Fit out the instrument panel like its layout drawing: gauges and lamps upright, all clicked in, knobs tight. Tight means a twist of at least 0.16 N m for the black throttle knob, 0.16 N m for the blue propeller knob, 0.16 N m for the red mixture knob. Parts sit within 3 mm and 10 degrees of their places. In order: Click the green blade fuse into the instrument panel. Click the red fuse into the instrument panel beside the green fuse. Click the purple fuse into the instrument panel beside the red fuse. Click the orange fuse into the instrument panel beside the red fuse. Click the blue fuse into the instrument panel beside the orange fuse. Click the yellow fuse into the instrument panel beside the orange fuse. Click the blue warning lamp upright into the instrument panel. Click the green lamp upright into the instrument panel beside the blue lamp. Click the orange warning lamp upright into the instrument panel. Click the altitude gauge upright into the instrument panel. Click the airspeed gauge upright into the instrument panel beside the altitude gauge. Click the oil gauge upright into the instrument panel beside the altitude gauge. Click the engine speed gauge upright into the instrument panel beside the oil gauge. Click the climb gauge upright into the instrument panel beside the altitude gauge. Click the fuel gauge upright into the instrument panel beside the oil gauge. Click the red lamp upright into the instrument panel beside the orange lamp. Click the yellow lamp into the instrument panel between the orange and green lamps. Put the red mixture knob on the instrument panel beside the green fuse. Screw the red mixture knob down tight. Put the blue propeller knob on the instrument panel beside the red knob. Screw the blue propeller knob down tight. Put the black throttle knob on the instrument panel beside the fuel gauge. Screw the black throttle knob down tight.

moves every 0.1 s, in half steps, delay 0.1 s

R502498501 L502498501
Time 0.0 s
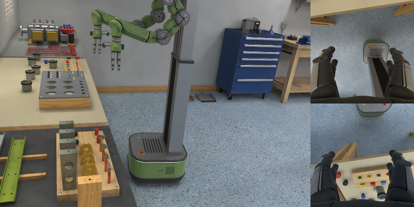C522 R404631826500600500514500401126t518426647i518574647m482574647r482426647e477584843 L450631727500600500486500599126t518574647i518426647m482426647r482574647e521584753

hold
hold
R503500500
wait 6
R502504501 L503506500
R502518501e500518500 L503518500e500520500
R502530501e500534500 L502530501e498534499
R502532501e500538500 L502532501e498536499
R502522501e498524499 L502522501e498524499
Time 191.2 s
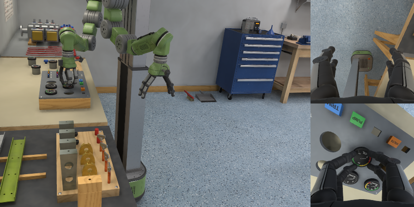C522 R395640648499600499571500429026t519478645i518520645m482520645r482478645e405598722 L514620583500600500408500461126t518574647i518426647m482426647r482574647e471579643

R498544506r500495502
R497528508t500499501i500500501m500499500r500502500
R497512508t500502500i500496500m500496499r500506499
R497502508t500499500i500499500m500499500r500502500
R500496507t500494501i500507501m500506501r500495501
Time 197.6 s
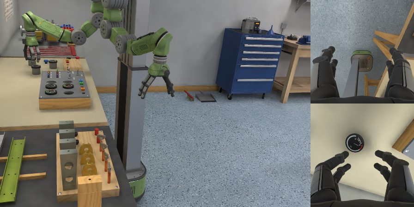C522 R313635741500600499571499430062t518460646i518539646m482539646r482461646e383596758 L513621582500600500408500461126t518574647i518426647m482426647r482574647e471579643

R459500604
R459500604
R460498602
R460500602
R460502602
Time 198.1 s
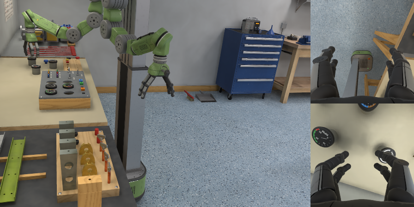C522 R302636769501600499571499430062t518460646i518539646m482539646r482461646e374593766 L513621582500600500408500461126t518574647i518426647m482426647r482574647e471579643

R462504601
R467510590
R473514572
R484518543
R493518520
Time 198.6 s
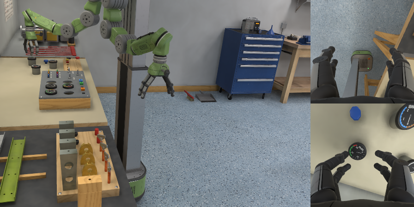C522 R292639793501600499571499430062t518460646i518539646m482539646r482461646e365590774 L513620582500600500408500461126t518574647i518426647m482426647r482574647e471579643

R499514504
hold
R501500498
hold
hold
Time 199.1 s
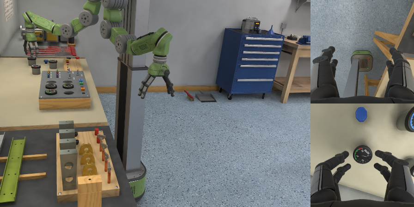C522 R292641794500600500571500429062t518460646i518539646m482539646r482461646e365591775 L513621582500600500408500461126t518574647i518426647m482426647r482574647e471579643

hold
hold
R503498500
hold
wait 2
R503514500
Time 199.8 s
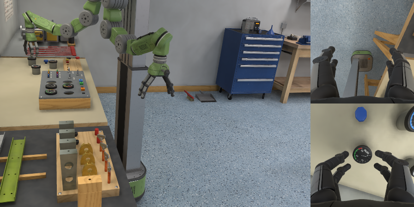C522 R292641794500600500571500429062t518460646i518539646m482539646r482461646e366591774 L513621582500600500408500461126t518574647i518426647m482426647r482574647e471579643

R503528500
R503530500
R502524501
R502516501
R502508501
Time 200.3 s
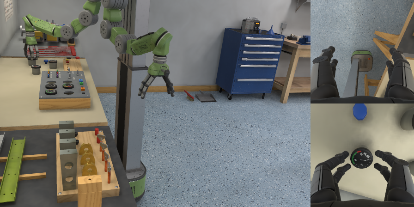C522 R292648793500600500571500429062t518460646i518539646m482539646r482461646e366592774 L513621582500600500408500461126t518574647i518426647m482426647r482574647e471579643

hold
hold
Rt500503500i500497500m500497500r500503500
R500500503t500505500i500495500m500495500r500505500
Rt500505500
R502500501t500505500i500495500m500495500r500505500
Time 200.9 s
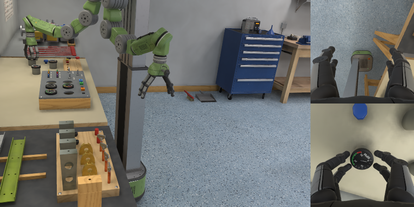C522 R292648793500600500571500429054t518465646i518535646m482535646r482465646e366593774 L513621582500600500408500461126t518574647i518426647m482426647r482574647e471579643

Rt500505500i500495500m500495500r500505500
Rt500505500i500495500m500495500r500505500
Rt501500500i500496500m500495500r500505500
Rt500499500i500501500m500495500r500505500
Rt500508498i500490498m500490498r500510498
Rt500525492i500467488m500468488r500532488
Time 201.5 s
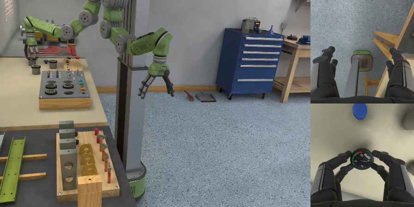C522 R292648793500600500571500429046t519469646i518531646m482529647r482470647e366593774 L513621582500600500408500461126t518574647i518426647m482426647r482574647e471579643

Rt500538483i500450473m500451472r500550472
Rt500540480i500447468m500448467r500553467
Rr500552468
Rt498538481m500449468
Rt498537482
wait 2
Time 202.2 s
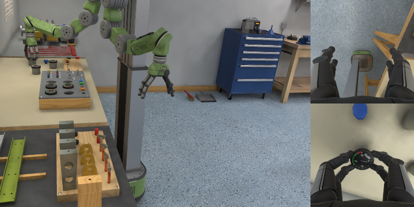C522 R292648793500600500571500429039t520473645i518528646m482527646r482473646e366593774 L513621582500600500408500461126t518574647i518426647m482426647r482574647e471579643

hold
R502490501
R502480501
R502458497
R507436487500498500500
R515424469500496500500
R522424449500496500500
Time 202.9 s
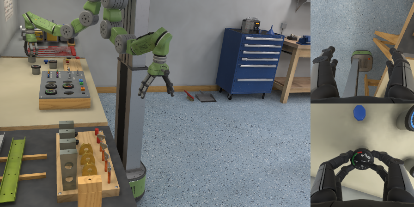C522 R294636790499600500572501430039t520473645i518528646m482527646r482473646e367590773 L513620582500600500408500461126t518574647i518426647m482426647r482574647e471579643

R531436426498496499500
R537452408498496499500
R540472401498494499500
R542484397
R542494397500496497500
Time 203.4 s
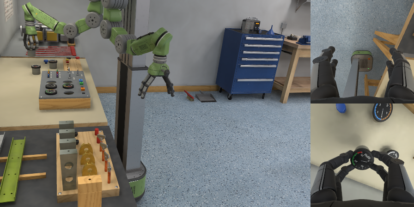C522 R302625769499600500574501433039t520473645i518528646m482527646r482473646e376589764 L513621582500600500408500461126t518574647i518426647m482426647r482574647e471579643

R541498396500496497500
R542500395498496499500
R544498396498496499500
R542500397498494499500
R542500397498494499500
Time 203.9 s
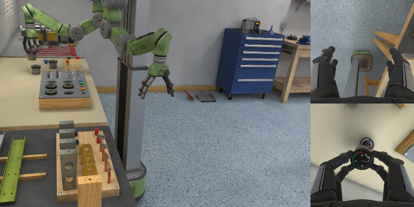C522 R314625737499600501577501436039t520473645i518528646m482527646r482473646e383590756 L513621582500600500408500461126t518574647i518426647m482426647r482574647e471579643

R545498397498496499500
R547498398498496499500
R552500402498496499500t498537482i501448468m501449468r501551469
R557500405498496499500i501448468m501449468r501551469
R563498410498496499500i501448468m501449468r501551468
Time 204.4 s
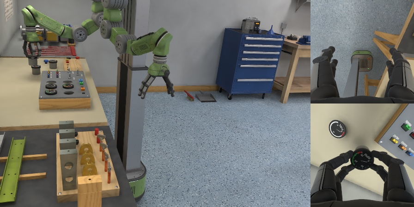C522 R327625709500600501579501439039t520473645i518528646m482527646r482473646e387590748 L513621582500600500408500461126t518574647i518426647m482426647r482574647e471579643

R568498413497496500500i501448468m501449468r501551468
R572498418497496500500i501448468m501449468r501551469
R575498421498494499500i501448468m501449468r501551469
R578498420i501448468m501449468r501551469
R579498422498496499500i502448468m502449468r502551469
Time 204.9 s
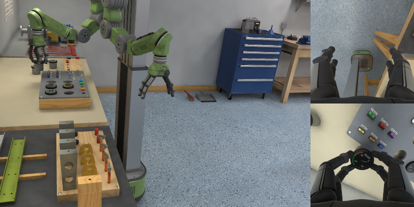C522 R347625686499600501582501443039t520473645i518528646m482527646r482473646e392590741 L513621582500600500408500461126t518574647i518426647m482426647r482574647e471579643

R576498422498496499500i502448468m502449468r502551469
R576498422497496498500i502448468m502449468r502551469
R578498420497496498500i502448468m502449468r502551469
R578498420498494499500i502448468m502449468r502551469
R576498422i502448468m502449468r502551469
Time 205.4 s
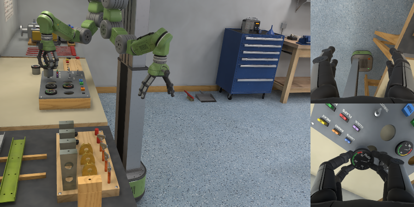C522 R366625666500600501584501445039t520473645i518528646m482527646r482473646e396590729 L513621582500600500408500461126t518574647i518426647m482426647r482574647e471579643

R576498422498496499500i502448468m502449468r502551469
R576496422497496500500i502448468m502449468r502551469
R576496422497496500500i502448468m502449468r502551469
R578496420498494499500i502448468m502449468r502551469
R575498421i502448468m502449468r502551469
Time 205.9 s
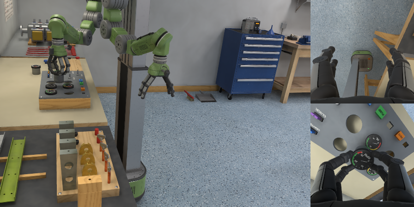C522 R389625641500600501586501450039t520473645i518528646m482527645r482473646e401587713 L513621582500600500408500461126t518574647i518426647m482426647r482574647e471579643

R565500431496496499500i502448468m502449468r502551469
R554504446i502448468m502449468r502551469
R535508466i502448468m502449468r502551469
R516510485i502448468m502449468r502551469
R505508496i502448468m502449468r502551469
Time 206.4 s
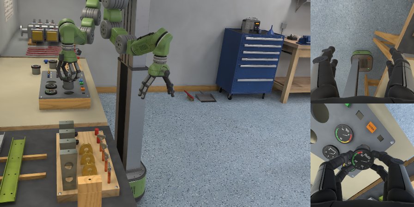C522 R401628628500600500587501451039t520473645i518528646m482527646r482473646e406583703 L513621582500600500408500461126t518574647i518426647m482426647r482574647e471579643

R500504503i502448468m502449468r502551469
Ri502448468m502449468r502551469e500472503
Ri502448468m502449468r502551469e500470500
Ri502448468m502449468r502551469e500470500
Ri502448468m502449468r502551469e500470500
Ri502448467m502449467r502551468e500468500
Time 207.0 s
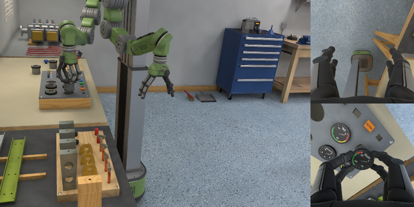C522 R401628628500600500587500451039t520473645i518528645m482527645r482473646e406584703 L513621582500600500408500461126t518574647i518426647m482426647r482574647e471579643

Ri502448467m502449467r502551468e500468500
R499496504i502448468m502449468r502551469
Ri502448468m502449468r503551469e500470500
Ri503448468m503449468r503551469e500468500
Ri503448468m503449468r503551469e500468500
Ri503448468m503449468r503551469e500468500
Ri503448468m503449468r503551469e500468500
Ri503448468m503449468r503551469
Ri503448468m503449468r503551469
R499502504500498500500i503448468m503449468r503551469
R500510503500496500500i503448468m503449468r503551469
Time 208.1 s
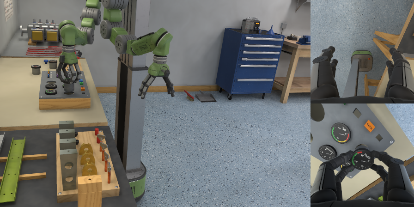C522 R401629628500600500588500452039t520473645i518528645m482527645r482473646e406584703 L513621582500600500408500461126t518574647i518426647m482426647r482574647e471579643

R500516503500496500500i503448468m503449468r503551469
R500516503i503448468m503449468r503551469
R500516503i503448468m503449468r503551469
R500516503i503448468m503449468r503551469
R500514503t498537483i503448468m503449468r503551469
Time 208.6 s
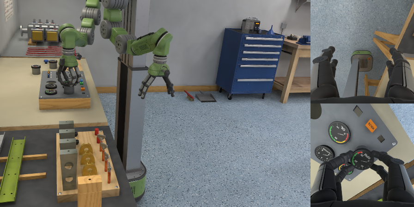C522 R401633628500600500588500453039t520473645i518528645m482527645r482473646e406585704 L513621582500600500408500461126t518574647i518426647m482426647r482574647e471579643

Ri503448468m503449468r503551469
Ri503448468m503449468r503551469
Ri503448467m503449467r503551468
Ri503448467m503449467r503551468
R500506503i503448468m503449468r503551469
R500522503i503448468m503449468r503551469
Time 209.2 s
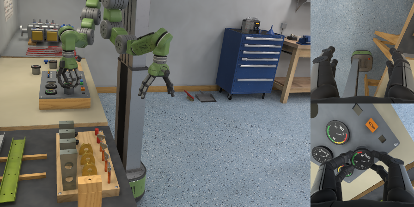C522 R401635628500600500588500453039t520473645i518528645m482527645r482473646e406585704 L513621582500600500408500461126t518574647i518426647m482426647r482574647e471579643

R502530504i503448468m503449468r503551469
R500528503i503448467m503449467r503551468
R500522503t499520494i502469489m502470489r502530489
R499512504t501500500i500499500m500499500r500501500
Rt500499500i500501500m500501500r500499500
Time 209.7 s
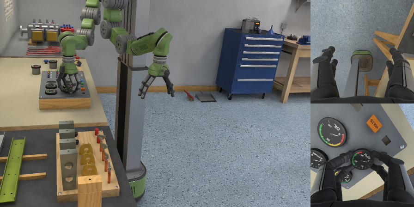C522 R401642628500600500588500453042t520471646i518529646m482527646r482472646e406587705 L513621582500600500408500461126t518574647i518426647m482426647r482574647e471579643

R502498504t500499500i500501500m500501500
Rt499499500i500501500m500501500r500499500
Rt499498500i500501500m500501500r500499500
R500492503t500497500i500503500m500503500r500498500
R500482503t500497499r500498499
